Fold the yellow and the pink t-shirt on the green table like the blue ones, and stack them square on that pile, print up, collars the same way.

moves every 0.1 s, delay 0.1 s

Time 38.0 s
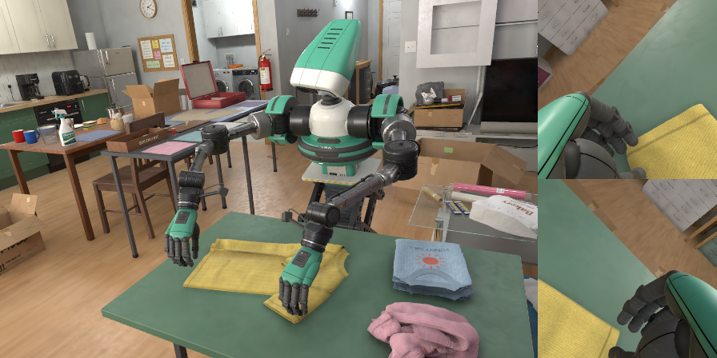C520 R434643481500600500474500404023t515528624i521566625m504566625r487567622l473569609e446585587 L503648438500600500568500573022t515472624i521435625m504434626r488434622l472432610e585589508

R499513496
R499506498
hold
R500500501
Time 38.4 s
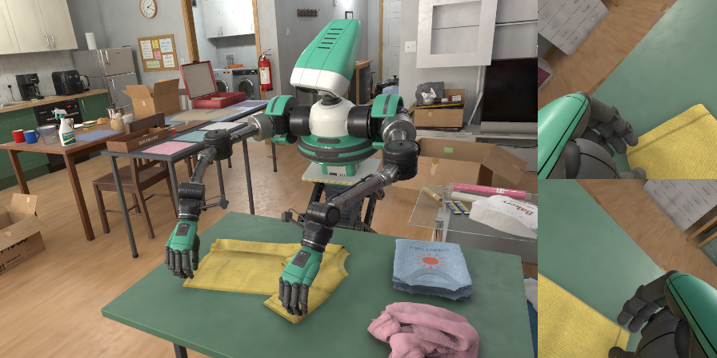C520 R433648479500600500474500403023t515528624i521566625m504566625r487567622l473569609e447587586 L503648438500600500568500573022t515472624i521435625m504434626r488434622l472432610e586589508

hold
L500500500
R500501499 L498501499
R500503499 L497503497
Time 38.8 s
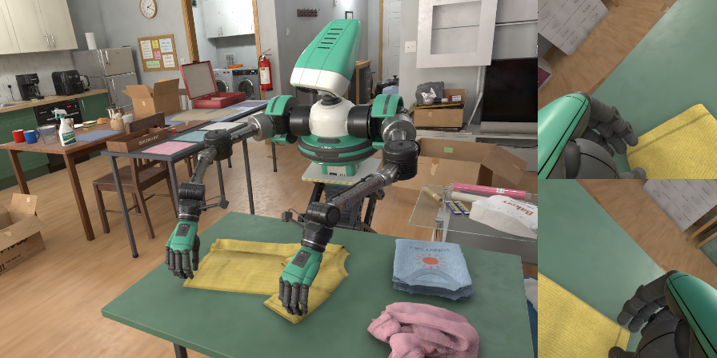C520 R433648479500600500474500404023t515528624i521566625m504566625r487567622l473569609e447587586 L503648438500600500568500573022t515472624i521435625m504434626r488434622l472432610e585589508

R500506499 L496506497500501500500
R500508499 L497508497
R500509499 L498509499
R500508499 L500509500
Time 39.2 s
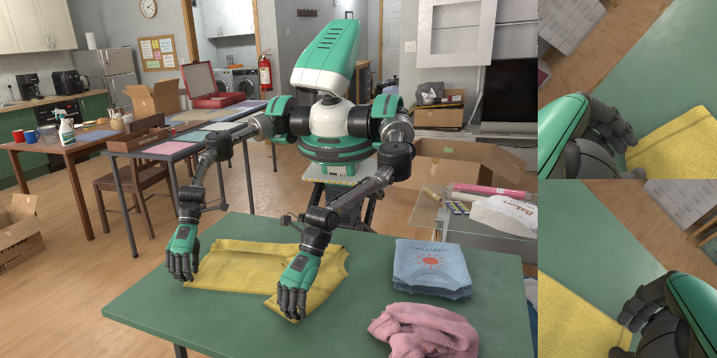C520 R433651478500600500474500404023t515528624i521566625m504566625r487567622l473569609e448589585 L502651436500600500569500573022t515472624i521435625m504434626r488434622l472432610e581591510

R500507500 L500507500
R500505500 L500505500
R500503500 Lm500499500
Li499499500
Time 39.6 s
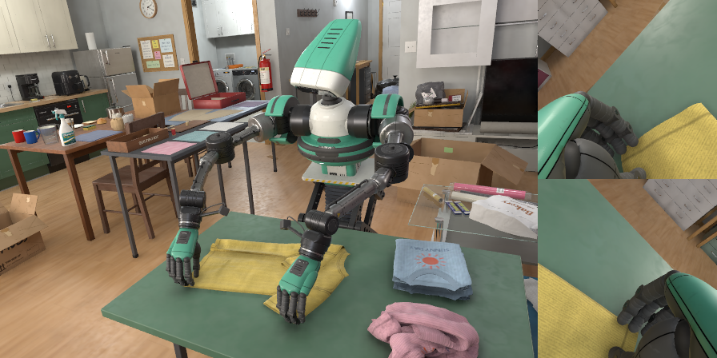C520 R433654478500600500474500404023t515528624i521566625m504566625r487567622l473569609e449590584 L502653436500600499569501573022t515472624i521435625m504435625r488434622l472432610e580592510

hold
Li499498501
Lt501500500i500498501m500498501
R500502500 L501503500
R500503500 L501503500
R500503500
Li500497501
hold
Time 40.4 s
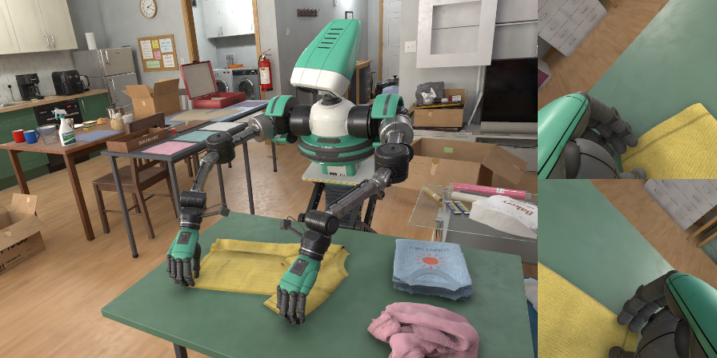C520 R433654479500600500474500404023t515528624i521566625m504566625r487567622l473569609e449590584 L502653436500600499569501573023t515472624i521435626m504434625r488434622l472432610e580592510

hold
R500503501t500504500i500496500m500495500r500494500l500495500 L501503501t500495500i500505500m500504500r500506500l500506500
R500503502 L502503502i500506500m500505500
R500503503t500504500i500496500r500494500e496497503 L503503502t500495500i500507500m500505500r500506500l500506500
R501503503t500504500i500496500m500495500r500494500l500496500 L503503502t500495500i500507500m500505500r500506500l500506500
R501503503t500504500i500496500m500495500r500494500l500496500 L503503502t500495500i500507500m500505500r500506500l500506500
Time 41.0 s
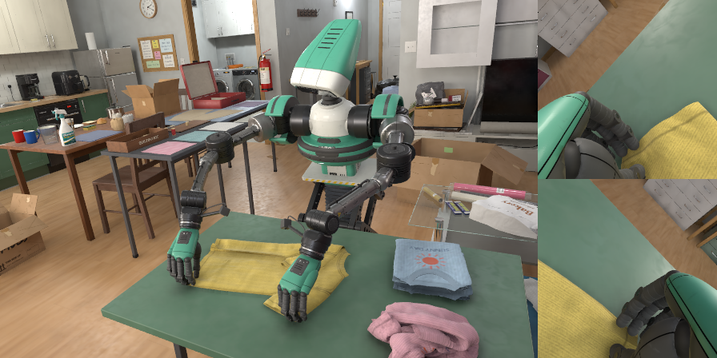C520 R433654479500600500474500404015t515532624i521562625m504561625r487560622l472564609e448589586 L502653437500600499569501573013t515468624i521440626m504439625r488440622l472438610e582592509

R501503503i500495500m500495500r500494500l500496500 L503503502t500495500i500507499m500505500r500506500l500506500
R500503503t500503500i500495500m500495500r500494499l500496500 L502503502t500495500i500508499m500505500r500506500l500506499
R500503503t500503500i500495500m500495500r500494499l500496500 L503503502t500495500i500507499m500505500r500506500l500506499
R501503503t500503500i500495500m500495500r500494500l500496500 L503503502t500494500i500506499m500505500r500506499l501506500
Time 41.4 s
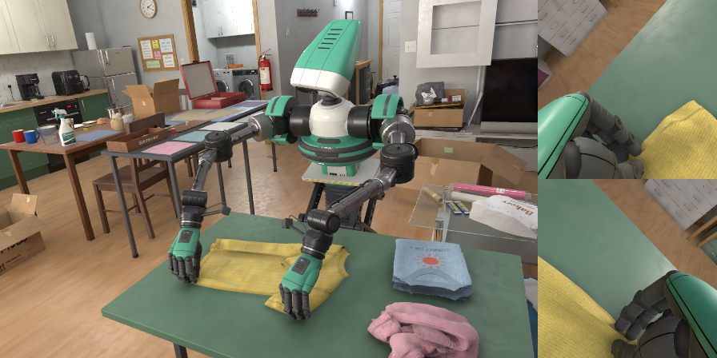C520 R434654481500600500474500404004t515537624i521557625m504555625r487553622l472559609e446589587 L503653438500600499569501573002t515463625i521448626m504445625r488447622l472446609e584592509

R501503503t500503500i500495500m500495500r500495500l500496500 L503503502t500492500m500505500r500505499
Rt500503501i500494500m500495500l500495500 Lt500493499i500503499m500505500
Rt500504501i500494499m500495500l500495500 Lt500494498i500505498m500501499
Rt500506500i500494498l500495500 Lt501488496i499508497m500503498
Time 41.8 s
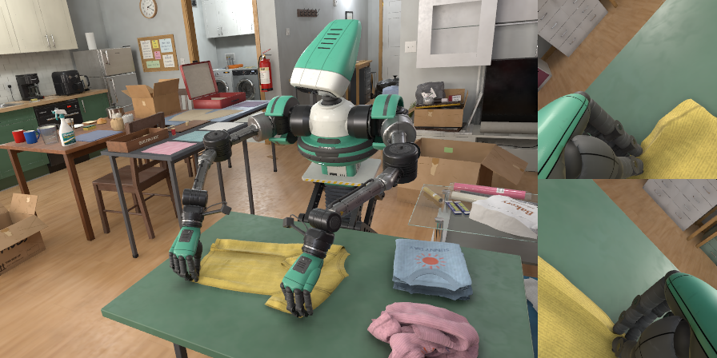C520 R434654481500600500474500404000t515538625i521553626m504551626r487547621l472553609e446589588 L504652438500600499569501573000t515462626i521448626m504449626r488453621l473451610e586592508

Rt500506499i500495499m500497499 Lt501482494i499511496m500504498
Rt501511496i499492497m500495497 Lt502479493i498511496m500505498
Rt501517494i498489497m501494497l501499500
Rt502519493i498488496m501493497
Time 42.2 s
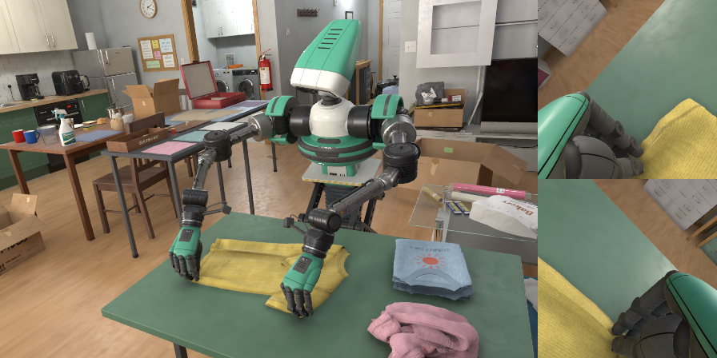C520 R434654481500600500474500403000t515539626i522552626m503550626r487547621l472549609e446589588 L504652438500600500569500573000t514462626i521449626m504450625r488453621l473451610e586592508

hold
hold
R500502501500500500500 L501497501500498500500
R500499502499500501500 L502491503499496501500
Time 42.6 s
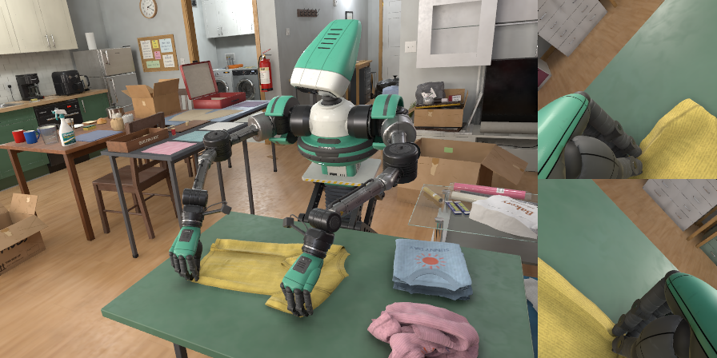C520 R434654481500600500474500403000t515539625i521551626m504549626r487547621l473549609e446589588 L504652439500600500568500573000t514462626i520448626m503450625r488453621l473451610e586591508

R500495503497500501500 L502484506498495502500
R500492504496500501500 L503479508497495503500
R500491504496500501500 L504478511496494503500e520486495
R501492504496500501500 L504479512496494502500t503480493
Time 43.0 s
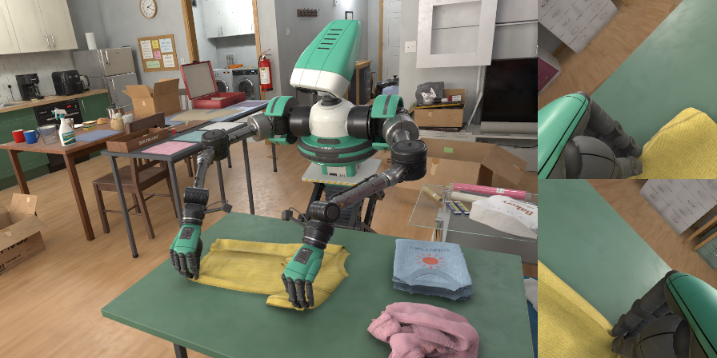C520 R434651482498600495474495404000t515539625i521551626m504549627r487547621l473549609e443588592 L505646441497600496563505578000t514462626i520448626m503450625r488453621l473451610e595587506

R501493505496500501500 L504481514497495502500
R501495505496500501500 L504482516497495503500
R501495506495500501500 L504483518496495503500
R502495506495500501500 L505484519496495502500
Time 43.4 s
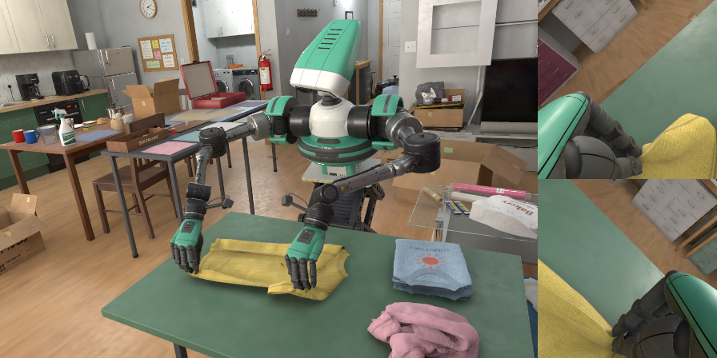C520 R434649484497599489474489404000t515539625i521551626m504549627r487547621l473549609e440587597 L506637447493599490556512582000t514461626i520448626m503450625r488453621l473451610e603583505

R502496507496500501500 L505487519497494502500
R502497507496500501500 L505489519497494502500
R501497507495500501500 L505491520496495502500e512495501
R501497508494500501500 L506491521495495502500e511495501
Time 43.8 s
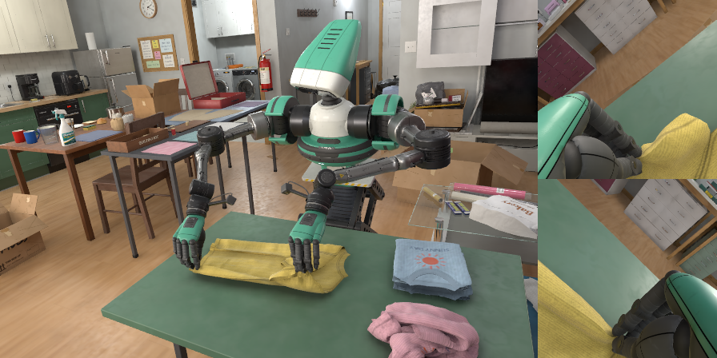C520 R435647486495598482474482405000t515539625i521551626m504549627r487547621l473549609e437587602 L509632455491598484548519586000t514461626i520448626m503450625r488453621l473451610e608581506

R502498508493500501500 L506492522496494502500e509497501
R503499509494500502500 L505494523496494502500e507499501
R503498508494500502500 L505496523496494502500
R502498508494500501500 L506497523496495502500
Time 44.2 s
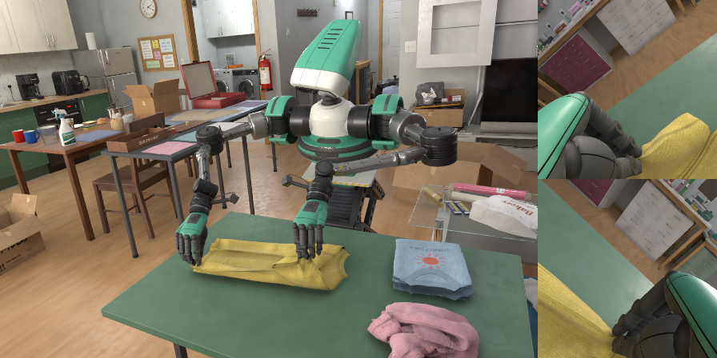C520 R436646489492596473475472407000t515539625i521551626m504549627r487547621l473549609e435588608 L511629464489596476540526588000t513461626i520448626m503450625r488453621l473451610e612581506

R502499507495500501500 L505498519497496501500
R502499505497500501500 L503499513498497501500
L501500506
hold
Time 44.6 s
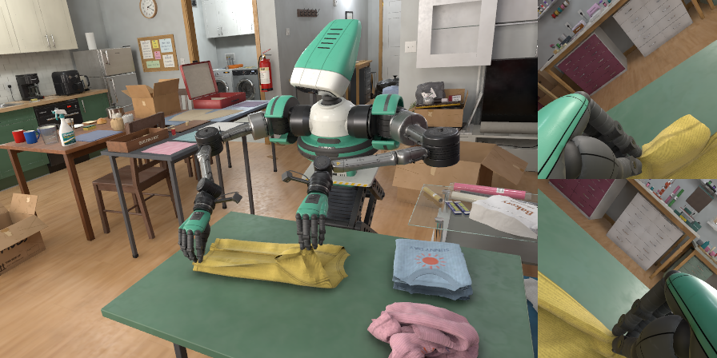C520 R436645492491594467475466409000t515539625i521551626m504549627r487547621l473549609e435590612 L513628471488595471535531589000t513461626i520448626m503450625r488453621l473451610e613582506

hold
hold
R500500501
hold
R500500501499500500500 L501500502499499500500
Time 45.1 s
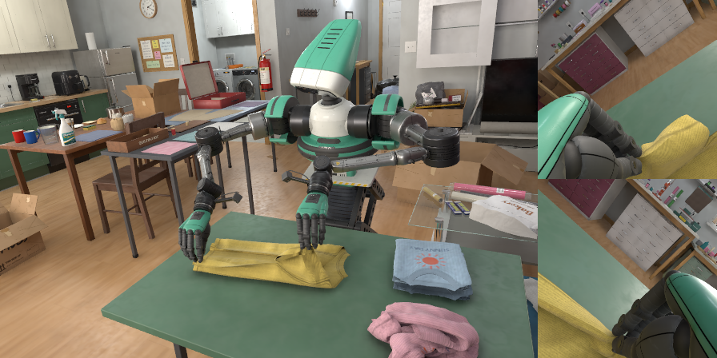C520 R436645492491594467475466409000t515539625i521551626m504549627r487547621l473549609e435590612 L513628471488595472535531589000t513461626i520448626m503450625r488453621l473451610e613582506

R501500502498500500500 L502501507498498500500
R501500505497500501500 L503502514497497500500
R502500507496500501500e498502509 L504502519496496501500
R502500508495500501500e498503511 L505504522495495502500e496502499
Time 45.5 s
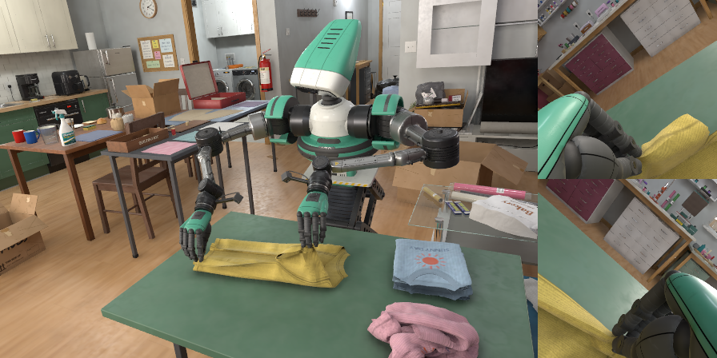C520 R437646493490593464476462411000t515539625i521551626m504549627r487547621l473549609e434591615 L514629476489594467530535589000t513461626i520448626m503450625r488453621l473451610e612583506

R502501508495500501500 L505506522495495502500
R502501508495500502500 L505506521495495501500
R503500507495500501500 L505507521495495501500
R502501508495500501500 L505508521495494501500
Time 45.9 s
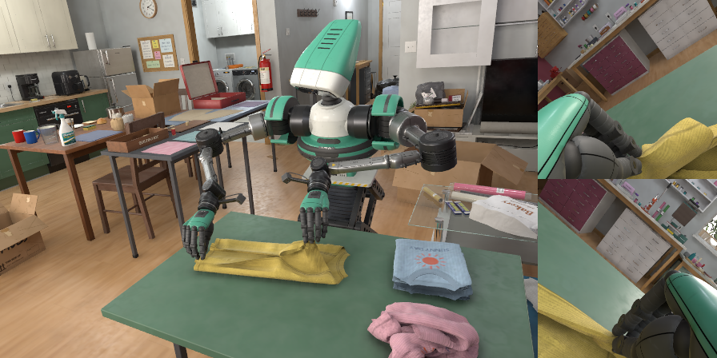C520 R438646496488589457476455414000t515539625i521551626m504549627r487547621l473549609e434594620 L516632485489591459523542588000t513461626i520448626m503450625r488453621l473451610e610585506

R502501508495500501500 L505510520495494501500
R502502508496500501500 L505511520495495501500e487508500
R501503508496500501500 L505513519495495501500e486508500
R502503507496500501500 L504514518495495500500
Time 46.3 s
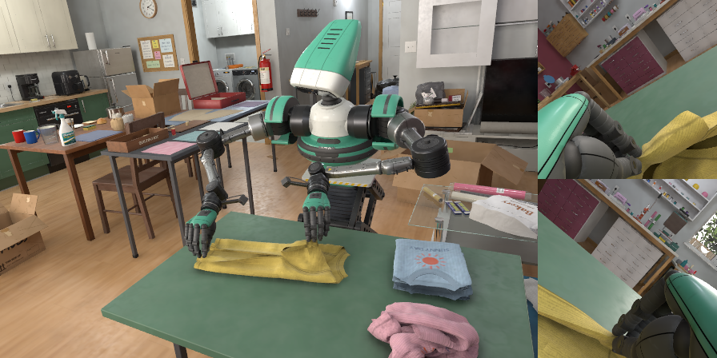C520 R439646499487586451477449417000t515539625i521551626m504549627r487547621l473549609e434597624 L519636493491587452515549586000t513461626i520448626m503450625r488453621l473451610e604589506

R502503507496500501500 L504516517496495500500
R502503507496500501500 L503516516496495500500
R502504507496500501500 L503517515496494500500
R501505506496500501500 L502517514496495500500e480509503
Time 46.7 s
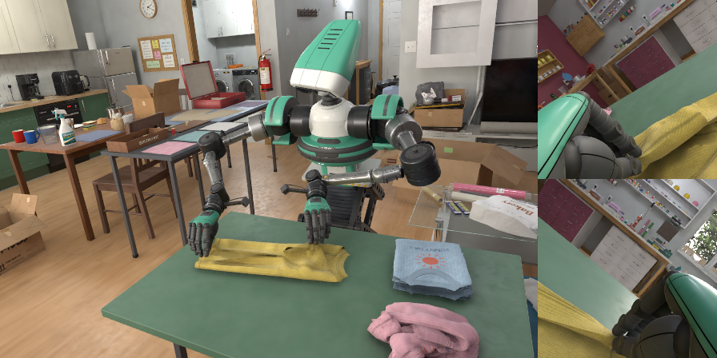C520 R439648502485583446478444420000t515539625i521551626m504549627r487547621l473549609e434600628 L520643499495584446508554584000t513461626i520448626m503450626r488453621l473451610e597595507

R500504504497500501500 L500514510497497501500e476489500
R500502503498500501500 L501508505498497500500e475475498
Le485481499
hold
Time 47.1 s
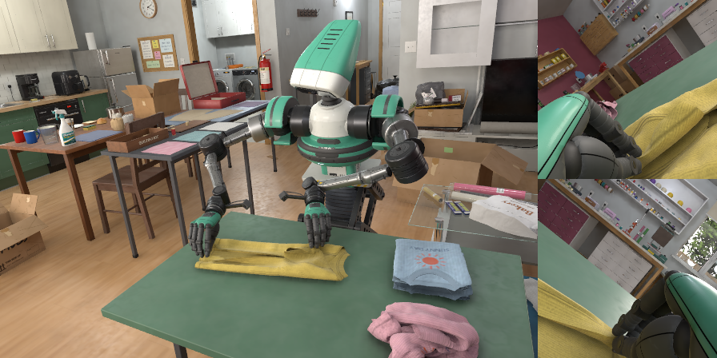C520 R439649503484581443479441422000t515539625i521551626m504549627r487547621l473549609e435601630 L521647502497582443504558582000t513461626i520448626m503450626r488453621l473451610e589590507

hold
hold
L500500500
R500500500
L500500500
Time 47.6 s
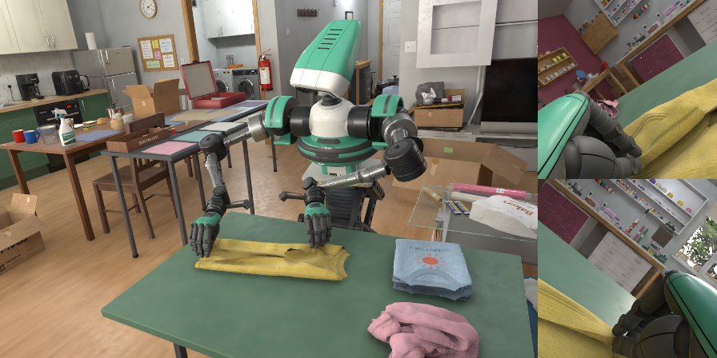C520 R439649503484581443479441422000t515539625i521551626m504549627r487547621l473549609e435601630 L521647502497582443505557582000t513461626i520448626m503450626r488453621l473451610e589589507

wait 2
Rt502518493 Lt503481493i500512496m501504498r500499500
Rt501511496i500496498m500500498r500506501l499505501 Lt503489496i501505498m501498499r499494501l499495500
Rt501498498i500509501m500511500r499515501l498513501 Lt502502498i501493500m500490500r499485501l498487501
Rt500490499i500514500m500514500r499517500l500518500 Lt501511499i500487500m500486500r500483500l499485500
Rt500487499i499515499m500515499r500513500l500515500 Lt501513499i499486499m500487500l500486500
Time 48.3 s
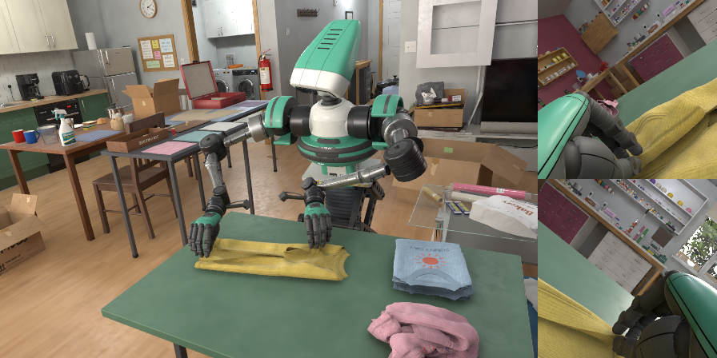C520 R439649503484581443479441422005t515537624i521558626m504558626r487559622l471560610e435601630 L521647502497582443505557582005t515462624i521443626m504441625r487441622l471440610e589590507

Rt500490500i500509499m500509499r501507500l501507499 Lt500511500r501493500l501493499
Rt500496500i500503499m500504499r501503500l501503500 Lt500504500i500496499m500497500l501495499
hold
Ri500499500l500501500 Li500501500
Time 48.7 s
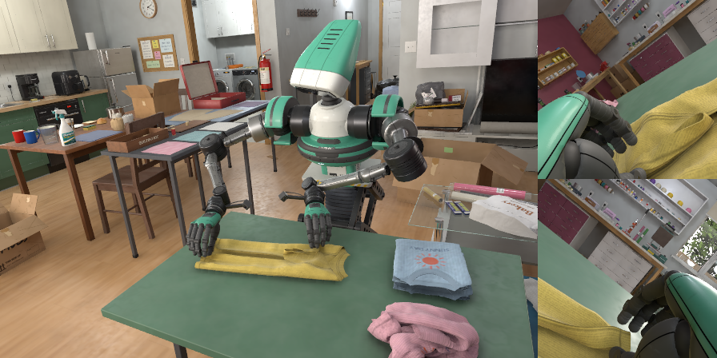C520 R439649503484581443479441422024t515528624i521566625m504566625r488566622l473568610e435601630 L521647502497582443505557582024t515472624i521434625m504434625r488434622l473432609e589590507

hold
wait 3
R501500500504500499500 L500500500504499500500
R501500501508500498500 L499500499509498500500
R501499502512500497500 L498499499513497500500
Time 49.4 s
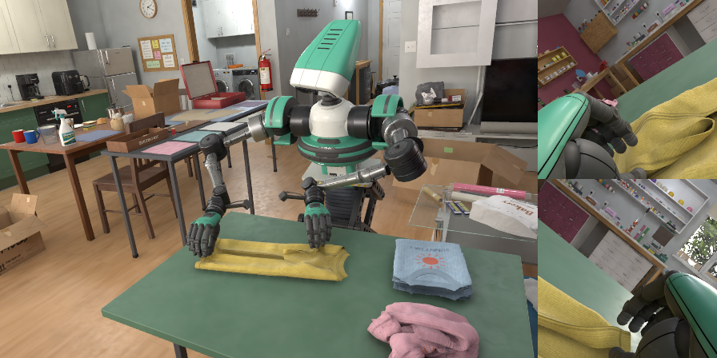C520 R440649503485583447478445420023t515528624i521566625m504566625r488566622l472568609e434599629 L521647502498584446504554584023t515472624i521434625m504434625r488434622l473431609e590590507

R502499503514500496500 L498499500515497500500
R502499503515500496500 L498500501516496500500e508498499
R502500505514500496500 L497501503516496500500
R502500507513500496500 L496501505514497500500
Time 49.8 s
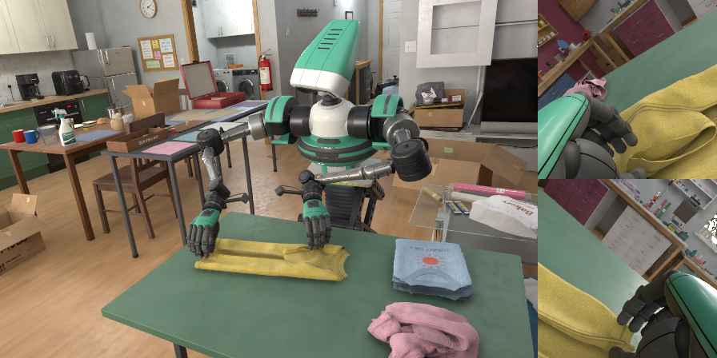C520 R440650505490593464476463410023t515528624i521566625m504566625r488566622l472568609e433592625 L520648503500594466499534594023t515472624i521434625m504434625r488434622l473431609e593589507

R503501508512500497500e498486493 L496501508511497501500
R503501508512500497500 L496500511510497501500
R502501509512500497500 L496501513511497500500
R502500509511500497500 L496501513511497500500
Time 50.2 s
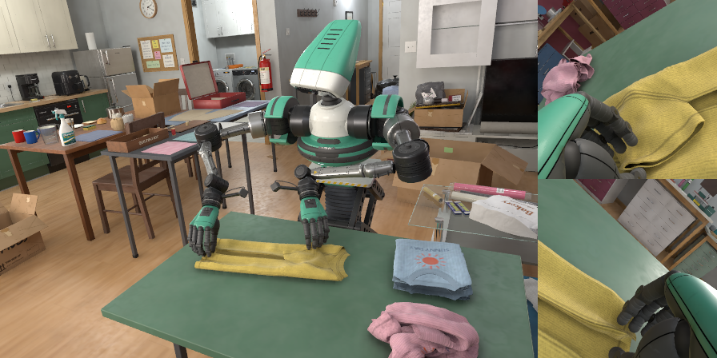C520 R442651509495598481474480405023t515528624i521566625m504566625r488566622l472568609e432587622 L518649507501599483495517598023t515472624i521434625m504434625r488434622l473431609e593592507

R502500509510500497500 L496500513509497501500
R502498509508500498500 L496498513507499501500e495499501
R502497510506499499500 L496498514505500500500e493492500
R502495510504500499500 L496496514504500500500e493489499
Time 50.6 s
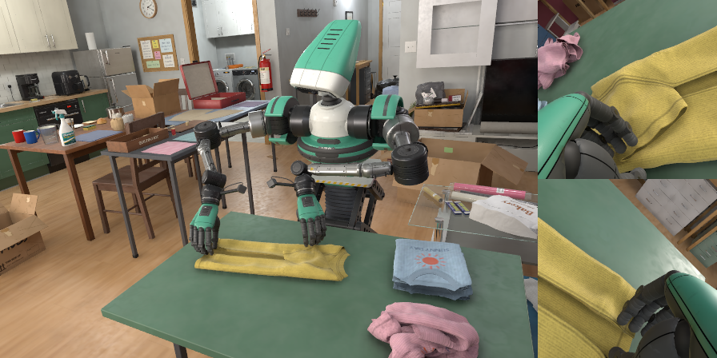C520 R442650514498600494474494404023t515528624i521566625m504566625r488566622l472568609e432585622 L516649513500600495492505600023t515472624i521434625m504434625r488434622l473431609e591591507

R502494509504500499500 L497495512503500501500e495491499
R502493506503500499500 L499495508502501500500e498492499
R501491503502500499500 L500493505502501500500e499490499
R501490503 L501491504501502500500e500488499
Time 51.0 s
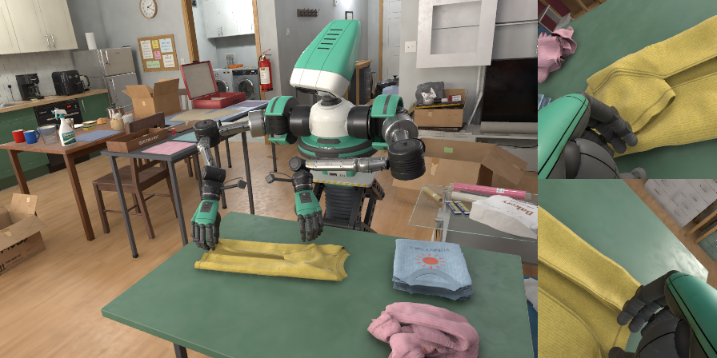C520 R443648517500600499474499404023t515528624i521566625m504566625r488566622l472568609e432584623 L515647518500600499492501600023t515472624i521434625m504434625r488434622l473431609e590587507

R501488503 L501489502500502500500e501486498
R500486502 L501488502500502500500e501485499
R500485501 L500487501500502500500e501485499
R500487500 L500489500500502500500e501486499
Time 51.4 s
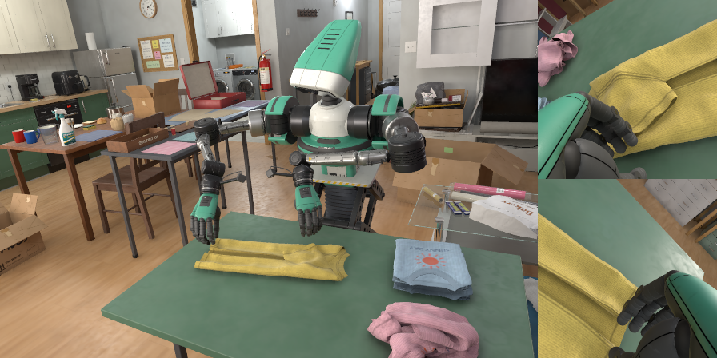C520 R443643518500600500474500404023t515528624i521566625m504566625r488566622l472568609e432582624 L516642519500600500495500600023t515472624i521434625m504434625r488434622l473431609e590581506

R501492501 L501493501e501489499
L500496500
hold
hold
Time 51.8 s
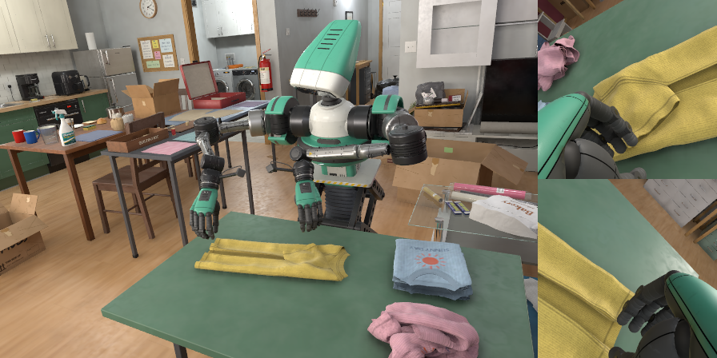C520 R443640518500600500474500404023t515528624i521566625m504566625r488566622l472568609e431582625 L516640519500600500496500600023t515472624i521434625m504434625r488434622l473431609e590578506

hold
R499498499500497500500t500496500i500504500m500504500r500504500l500504500 L496497500500505500500t500504500i500496500m500496500r500496500l500496500
R497496498500495500500 L492495500500509500500
R496495496500492500500 L488493500500513500500r500496500
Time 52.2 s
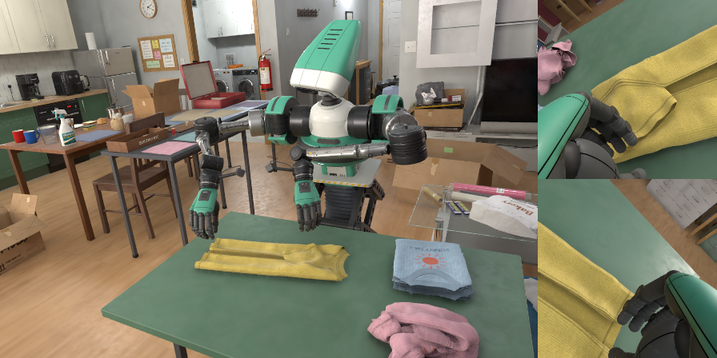C520 R443639518500600500477500403029t515525624i521568625m504569625r488569622l472571609e431581625 L514639519500600500503500600029t515475624i521432625m504431625r488431622l473428609e590578506

R496495496500491500500 L485492501500516500500
R496495496500490500500 L483492501500517501500
R496495495500490500500 L483493501500517501500
R496496495499490500500 L482494501500517500500e500493500
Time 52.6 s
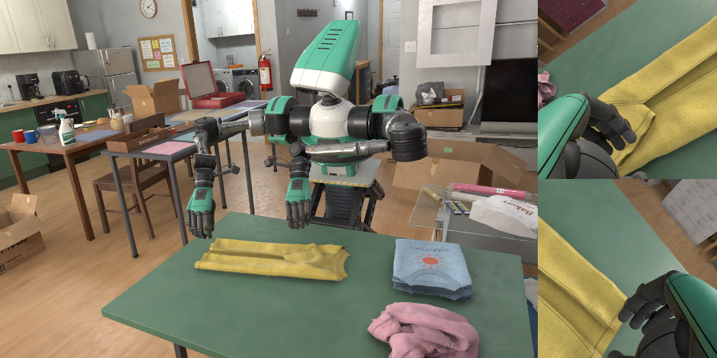C520 R441637516500600500492500400031t515524624i521570625m504570625r487570622l472572609e431581624 L507636519500600500527500596031t515476624i521430625m504430625r488429622l472427609e590576506

R496497495499490500500 L481495501500517500500e498494501
R496498496500490500500 L481496501500517500500e498497501
R497498495500490500500 L480497502500517501500e499499500
R498499495500490500500 L480498502500517501500e495499501
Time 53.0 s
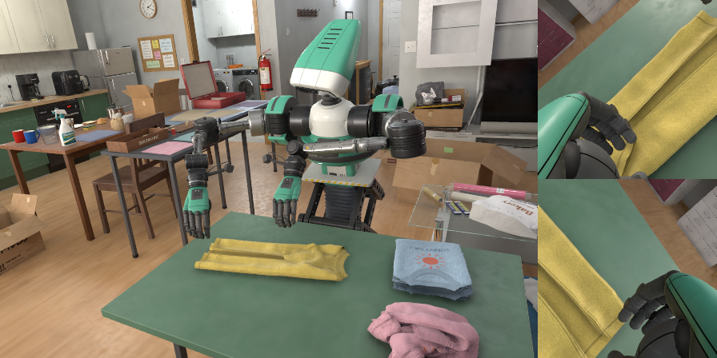C520 R440636514500600500507500400031t515524624i521570625m504570625r487570622l472572609e432581621 L499634520500600500550500586031t515476624i521430625m504430625r488429622l472427609e589574507

R498498495500490500500 L479498502500517500500
R498498495500490500500 L478498502500517500500
R498499495500490500500 L478499503500517501500
R498500495500490500500 L478499503500517501500
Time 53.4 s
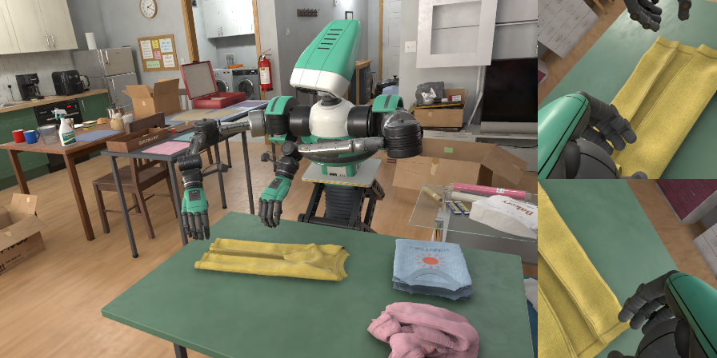C520 R439636511500600500522500402031t515524624i521570625m504570625r487570622l472572609e432582618 L489634521501600500571500571031t515476624i521430625m504430625r488429622l472427609e586574507

R498499495499490500500 L478499502500516501500
R498500495500489500500 L477499502500516501500
R498500495500488500500 L475500503500517500500
R500501494500486500500 L474502504501517500500e485502504
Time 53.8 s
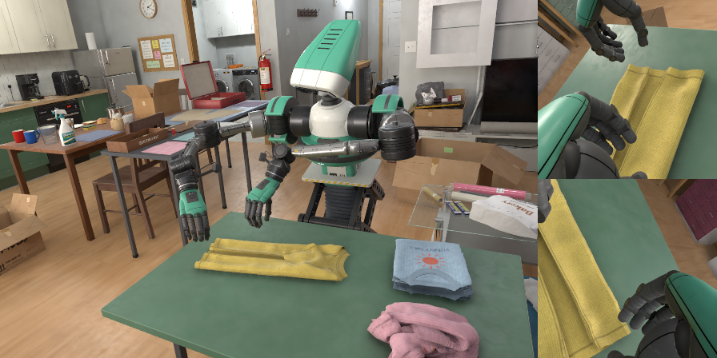C520 R438636509500600500537500407031t515524624i521570625m504570625r487570622l472572609e433584614 L479633522500600500586500551031t515476624i521430625m504430625r488429622l472427609e582576508

R500501493499485500500e505501484 L473504505501517500500e483503505
R500502493500485500500 L471505505500517501500e480505507
R500503493500486500500 L470506505500517501500
R501505494500486500500 L470508505500517501500
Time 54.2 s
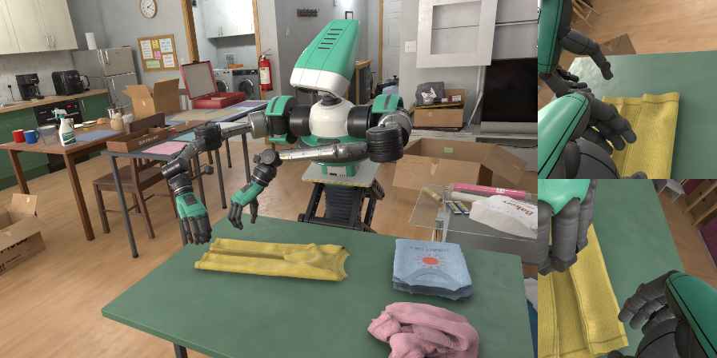C520 R438637506500600500557500418031t515524624i521570625m504570625r487570622l472572609e436585606 L467635524501600500596499528031t515476624i521430625m504430625r488429622l472427609e573578511

R501506494500485501500 L471508505500517501500
R502506493500485501500 L472509504500517501500
R503507494500486500500 L474511504500517501500
R503512495500486500500 L476515503500517500500
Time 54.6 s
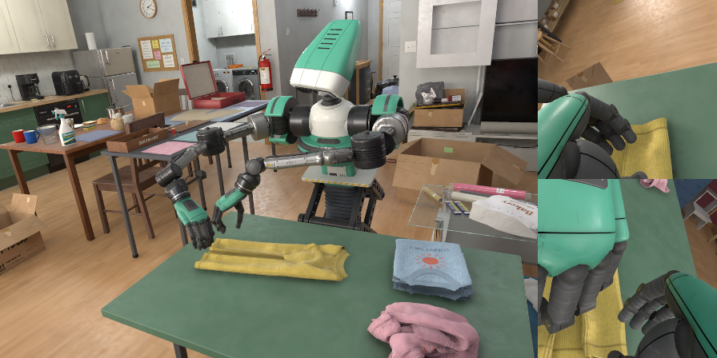C520 R439640503500600500573500432031t515524624i521570625m504570625r487570622l472572609e440587598 L455640526500600501600500503031t515476624i521430625m504430625r488429622l472427609e563584517

R503516495500486500500 L479518502499516500500
R503516496500489500500 L485517501499513501500
R503513498500493500500 L491513500500509501500
R502507500500496501500 L496507500
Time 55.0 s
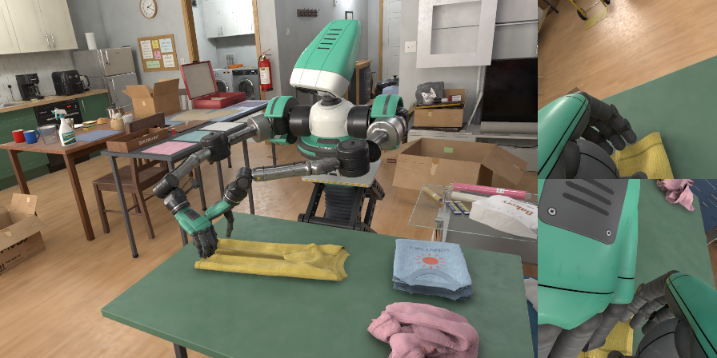C520 R440647502501600500583500445031t515524624i521570625m504570625r487570622l472572609e445590590 L448647527500600501599500484031t515476624i521430625m504430625r488429622l472427609e555591524

hold
R500499500 L501499500499500500500
L501499500
L500500500
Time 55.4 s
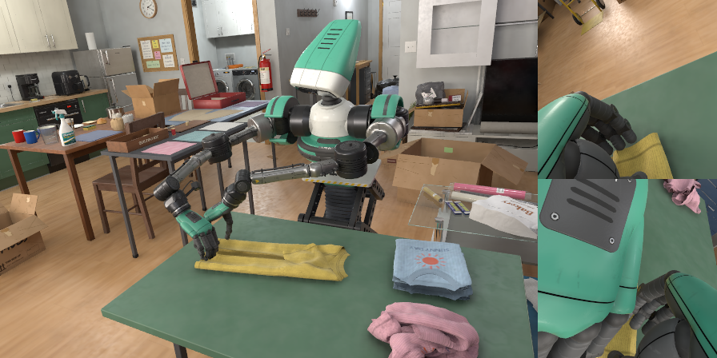C520 R440647502500600500584500446031t515524624i521570625m504570625r487570622l472572609e445591590 L447647527500600500599500483031t515476624i521430625m504430625r488429622l472427609e554591524

R500502500 L500502500
R500504500 L500504501
R500507500 L500506501
R501508500 L500507500
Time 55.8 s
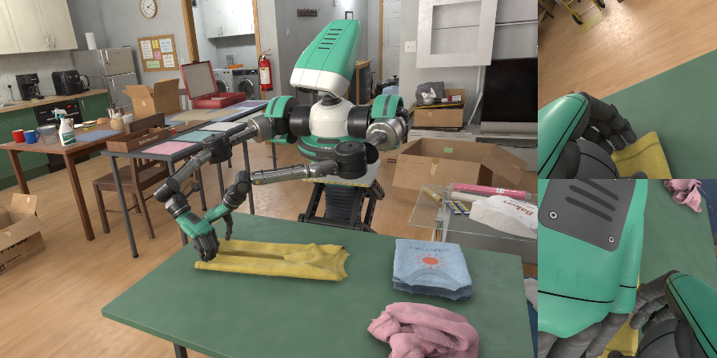C520 R440649502500600500584500446031t515524624i521570625m504570625r487570622l472572609e445591589 L447649527500600500599500483031t515476624i521430625m504430625r488429622l472427609e554592525

R501509500 L501508500
R500509500 L501508500
R500507500 L500506500
R500504500 L500503500
